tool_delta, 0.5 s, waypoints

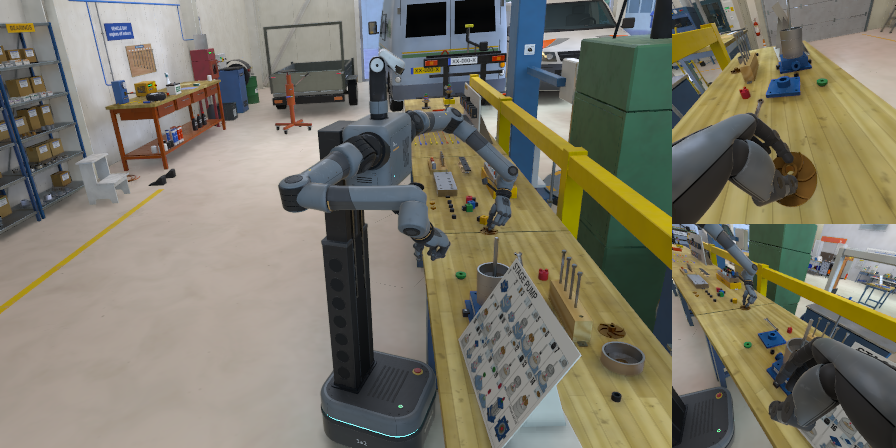R 217 650 1295, -17 91 38, 91 0 41, 24, tips 17 26 124, 25 67 125, 6 67 125, -13 40 66. L 604 863 1956, -43 90 1, -12 -7 99, 7, tips 16 -29 123, 25 -61 125, 6 -44 63, -13 -42 57. Base. Camera 933, -3 38 92, 100 7 0

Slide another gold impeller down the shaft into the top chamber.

R500499500500500500501t500500500i500501500m500501500r500500500 L588336437500500500493t502492498i500508498m500500500r500500500 B500500500
